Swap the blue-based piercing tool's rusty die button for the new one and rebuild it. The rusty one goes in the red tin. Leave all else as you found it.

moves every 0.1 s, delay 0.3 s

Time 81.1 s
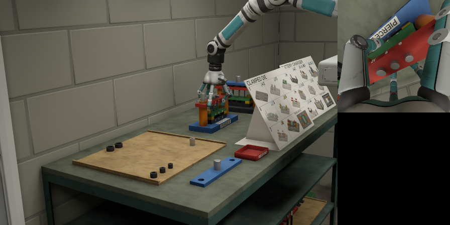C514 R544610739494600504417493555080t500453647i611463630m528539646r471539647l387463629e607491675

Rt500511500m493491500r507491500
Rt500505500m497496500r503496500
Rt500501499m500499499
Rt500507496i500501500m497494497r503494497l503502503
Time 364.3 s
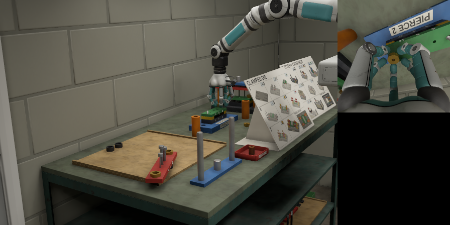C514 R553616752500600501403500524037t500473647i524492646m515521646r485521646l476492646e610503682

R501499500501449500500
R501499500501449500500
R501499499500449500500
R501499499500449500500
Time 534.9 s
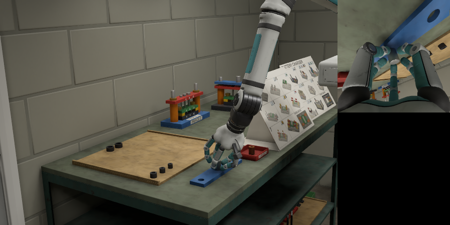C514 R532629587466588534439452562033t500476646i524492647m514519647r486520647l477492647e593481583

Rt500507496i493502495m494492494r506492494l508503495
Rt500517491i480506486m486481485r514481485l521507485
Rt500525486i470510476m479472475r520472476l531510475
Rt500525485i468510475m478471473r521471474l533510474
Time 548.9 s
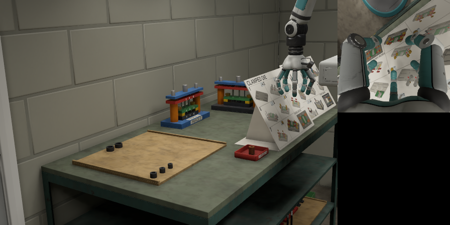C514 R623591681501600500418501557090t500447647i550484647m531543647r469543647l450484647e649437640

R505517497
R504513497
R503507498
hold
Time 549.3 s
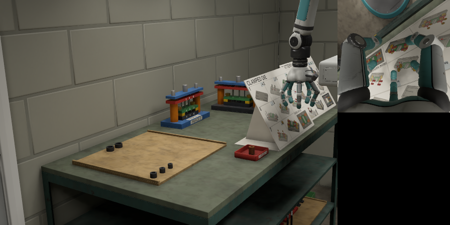C514 R626602679501600500418501557090t500447647i550484647m531543647r469543647l450484647e644442650

hold
hold
hold
R500500501
hold
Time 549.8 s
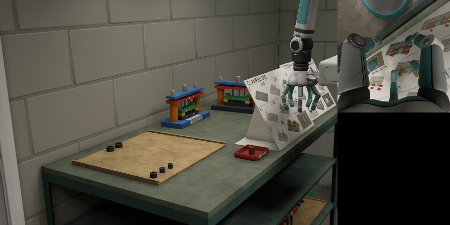C514 R627605678501600500418501557090t500447647i550484647m531543647r469543647l450484647e642444654

R500500501
hold
hold
hold
R498499501
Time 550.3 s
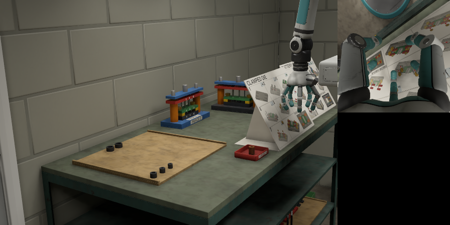C514 R627605679501600500418501557090t500447647i550484647m531543647r469543647l450484647e642445654

R495499503
R494499504
R493499505
R493499505
R492500506
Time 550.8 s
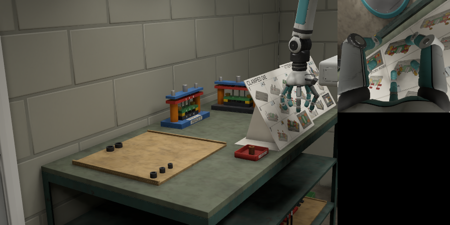C514 R626605679501600500418501557090t500447647i550484647m531543647r469543647l450484647e641445654

R490500508
R487500510
R485499511
R485499511
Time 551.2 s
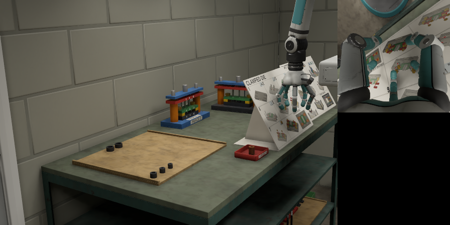C514 R622605681501600500418501557089t500447647i550484647m531542647r469542647l450484647e640446655

R485500511
R486500511
R488499510
R490499508
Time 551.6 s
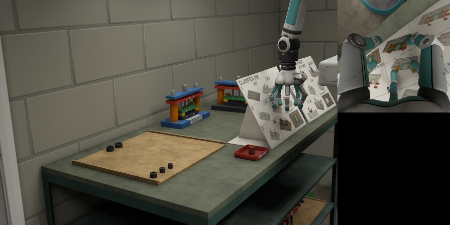C514 R616605686501600500418501557089t500447647i550484647m531542647r469542647l450484647e637447656

R495500504
R499500501
hold
hold
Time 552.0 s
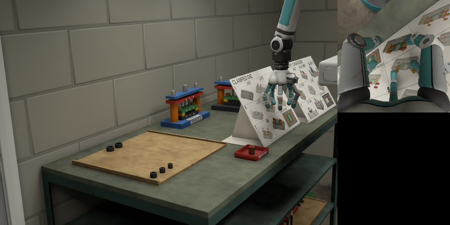C514 R610605690501600500418501557089t500447647i550484647m531542647r469542647l450484647e634449657

R496499504
R489499509
R483499514
R480499516
R478500517
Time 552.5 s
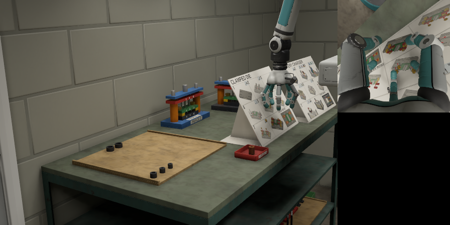C514 R608605691501600500418501557090t500447647i550484647m531543647r469543647l450484647e634450657

R477500517
R478499517
R478499518
R478499518
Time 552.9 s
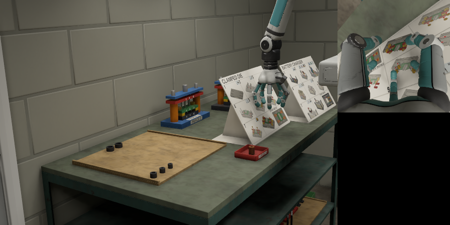C514 R600605698501600500418501557090t500447647i550484647m531542647r469543647l450484647e630453660

R478499517
R478499517
R479500517m500501500
R482500517m500501499
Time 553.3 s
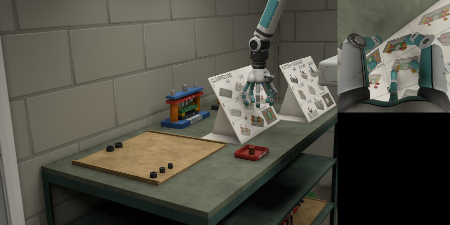C514 R589605706501600500418501557090t500447647i550484647m531542647r469543647l450484647e626457663

R486499516
R490499514
R493499512
R494499511
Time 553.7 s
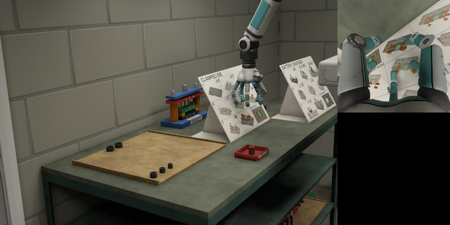C514 R580605713501600500418501557090t500447647i550484647m531543647r469543647l450484647e622462666

R494499511
R495499510
R496500509m500501501
R498500505
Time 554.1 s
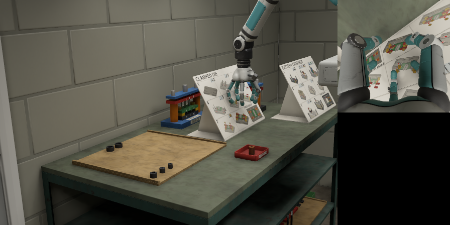C514 R576605719501600500418501557090t500447647i550484647m531543646r469543647l450484647e620466668

Rm500501501
R501499500
hold
R501498500t500502500i498501500m499499500r501498500l502501500
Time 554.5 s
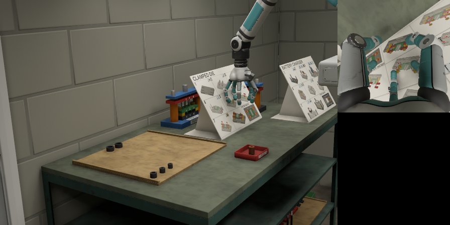C514 R573605723501600500418501557090t500447647i550484647m531543647r469543647l450484647e619468669

R505493498t500505500i495502500m497496500r503496500l505502500
R510486495t500509500i492503500m495493500r505493500l508503500
R515477494501500501500t500510500i490503500m494491500r506491500l510503500
R518471495t500511500i489504500m493490500r507491500l511504500
R521463499502501502500t500511500i488504500m493490500r507490500l512504500
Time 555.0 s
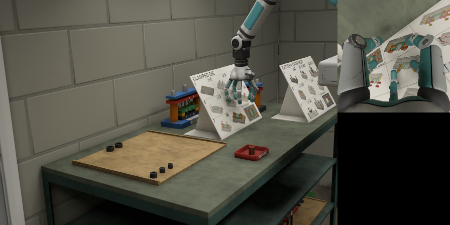C514 R575603722501600500418501557085t500450647i547485647m530541647r470541647l453485647e620467669

R523457503502501503500t500511500i488504500m493490500r507490500l512504500
R525453505502501504500t500511500i489504500m493490500r507490500l511504500
R525453506503500504500t500511499i489504499m493490499r507490499l511503499
R527455509503500504500t500511499i489504499m493490499r507491499l511503499
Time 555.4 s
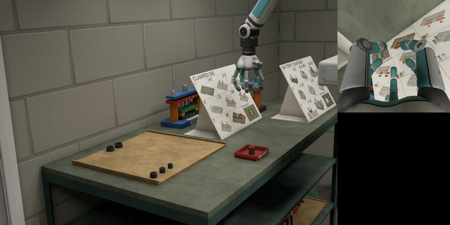C514 R582589721498600503418497557057t500464647i534489647m522530647r478530647l466489647e627457663

R530458513503501504500t500511500i488503500m493491500r507491500l512504500
R533465519504501505500t500503500i496501499m498497499r502497499l504501499
R537474525504501505500t500509495i485505492m491488492r509488492l515505492
R539485532504501505500t500502500i497501500m498498500r501498500l503501500
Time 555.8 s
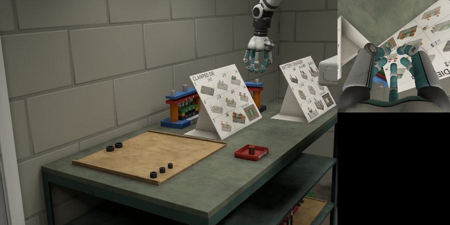C514 R593569725491599507419489558029t500478646i521493647m514518647r486519647l479493647e640445654

R539493536504501505500t500502502i499500502m499499502r501499502l501501502
R539499537503501505500m501501503
R538501537503500504500t500505497i492503496m496494496r504494496l508503496
R538501537504500504500t500516491i479507486m487482487r513482487l521507486
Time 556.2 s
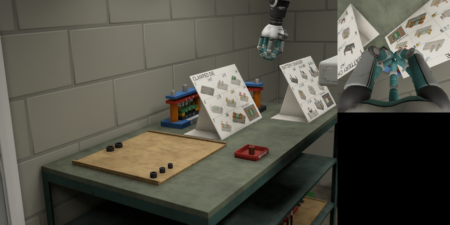C514 R609560737483598513421479558013t500485645i512496645m508512645r491512644l488496645e650441651

R537501536504501504500t500500501i501500500m500501501r500500501l499499500
R534502533503501503500t500497502m503503503l495498503
R529504530502501503500t500497502i505499503
R523504525502501502500
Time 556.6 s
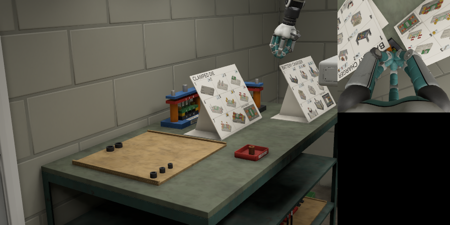C514 R625560754477596517423471557005t500489644i508497644m505508643r494508643l492497644e656444658

R518505520502500501500
R513504515
R509503510
R505501504
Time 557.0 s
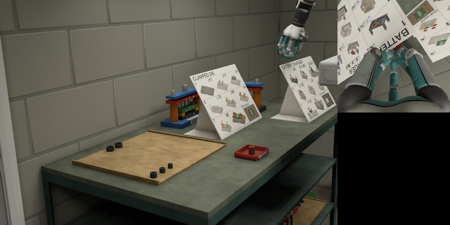C514 R636562767473594520425466557012t500486647i514496647m508511646r492511646l487496647e661449667

hold
hold
hold
hold
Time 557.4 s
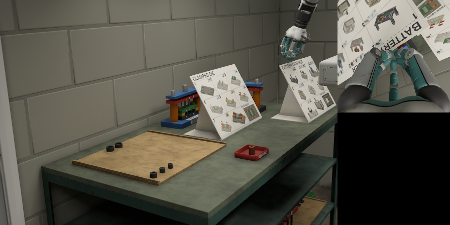C514 R640564771473594521425466557013t500486647i514496647m508511646r492511646l487496647e662452671

hold
R500498498
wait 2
R500499498
hold
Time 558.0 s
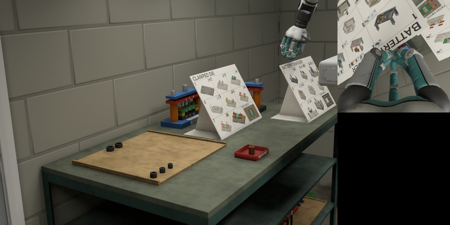C514 R640564771473594521425466557013t500486647i514496647m508511646r492511646l487496647e662452671

hold
R502504498
R503509498
R503512498
R501513498
R500512499
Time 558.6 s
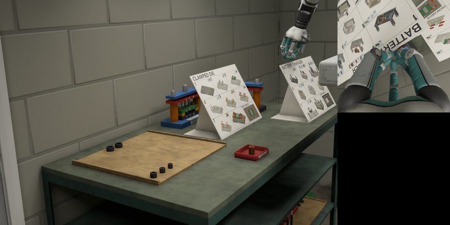C514 R640565771473594521425466557013t500486647i514496647m508511646r492511646l487496647e662452671

R500510499
hold
R501504498
hold
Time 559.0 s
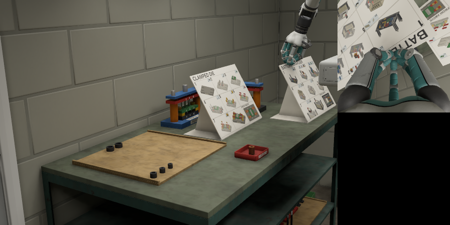C514 R640570771473594521425466557013t500486647i513495647m509511646r492512647l487495647e662454673

Rl499501500
R500503498r499499500
R498503495l498501500
R495503492
R494503490i502501500r499498500
R493503489m502498501
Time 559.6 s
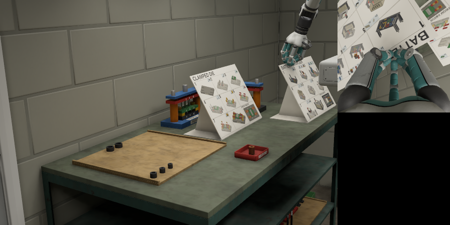C514 R640571771473594521425465556014t500485647i513495647m508512646r492513647l487495646e662454674

R493503489
R494503489m503497501r501496499l501501500
R496503492r502496498
Ri502501501m504497500
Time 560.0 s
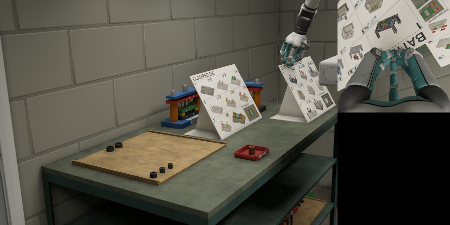C514 R638571768473594522425465557015t500485647i513495646m507513646r490513648l485495647e661453672

Rr503496498
Rr503496498l502502500
R498503496m505497500
R495503491
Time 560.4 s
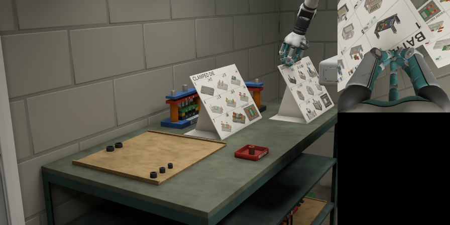C514 R637571766473594522425465557014t500485647i514495646m507512647r490513647l485495647e661452671

R491504485l501502499
R487504480r503495498
R485503476i502502501r503495497
R484503475
R484504475r503495497
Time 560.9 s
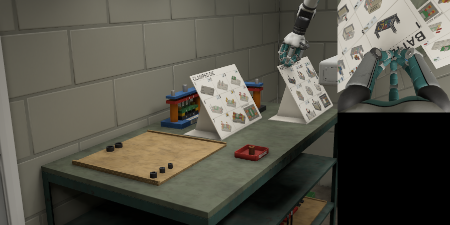C514 R635571764473594522425465557014t500485647i514495646m508512647r491513647l486495647e660450669

R484504476m503497499
R484503476
R484503476r501495498
R484503476i504503502
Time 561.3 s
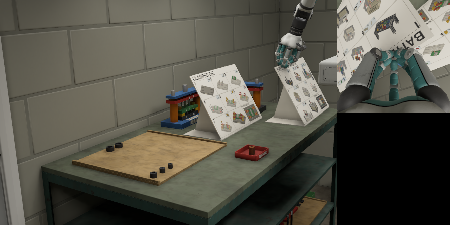C514 R629571755473594522425465557014t500485647i513495646m509512647r492512646l487496647e658447664

R484503475l500500499
R485503475m502497500
R485504476i505504502r501494498l499499500
R485504476
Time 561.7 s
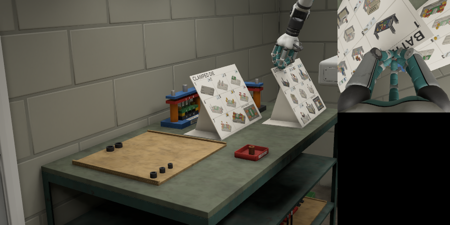C514 R622571746473594522425465556014t500485647i512495646m509512646r492512646l487496647e656444658

R484503476i506504502
R484504476m501496499
R484504476i506504502
R485504476i507504502
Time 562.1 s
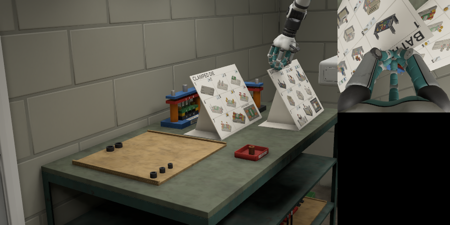C514 R616571737473594522425465556014t500485647i512495646m510512647r492512647l486496646e654441653

R485504476i507505502r501494497
R486504476
R488503480i508505502m500497499
R491504485
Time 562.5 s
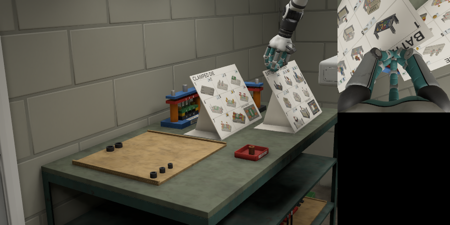C514 R610571728473594522425465556014t500485647i512495646m509512647r492512647l486496646e653439648

R495504491i508505503r500495498
R498503495
Ri508506503
hold
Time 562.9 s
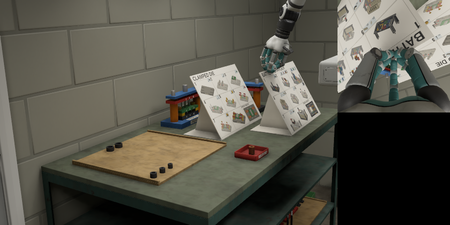C514 R605571720473594522425465556013t500485647i513495646m509512647r492511646l486496646e652438644

Rt500498500i510505503m502498500r500496498l498499501
R500499498t500495500i514504503m504501500r497500498l495498501
R500493498t500492499i519502502m507505499r495504498l492497500
R500488498t500490500i521500501m509509499r492507498l490497500
R500484499t500489500i520497499m508512500r492511500l489496500
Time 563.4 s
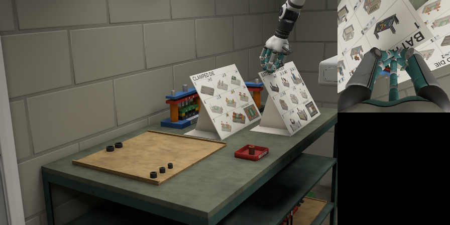C514 R604571719473594521425465556015t500484647i514495646m509512647r491512646l485495646e652438643

R501481499t500489500i507493499m506512501r493512502l489496500
R501477500t500489500i502492499m505511501r494512502l488496500
R501474500t500492500r496509501
R501473500t500495500
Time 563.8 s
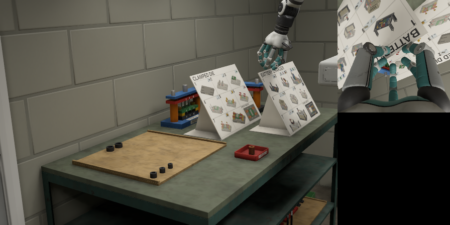C514 R604565719473594521425466557039t500472647i537496647m518521646r483520645l474492646e653437640

R501475500m501502500
R501478500
R501484500
R501489500
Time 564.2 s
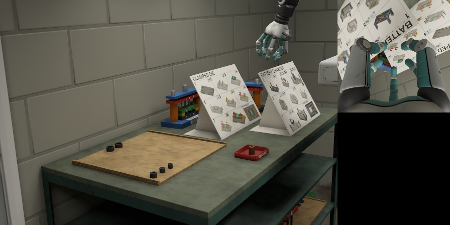C514 R604554719473594521425466557059t500463647i536489647m522530647r478530646l465488646e657434633

R501494500
hold
hold
hold
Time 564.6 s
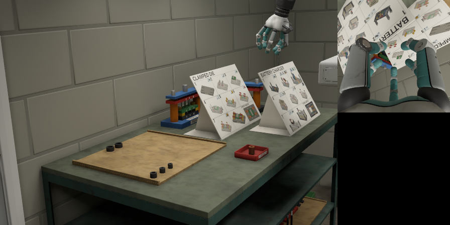C514 R604548719473594521425466557060t500462647i536488647m522531647r478531646l464488646e659434630

hold
hold
R502500501
hold
R501500500
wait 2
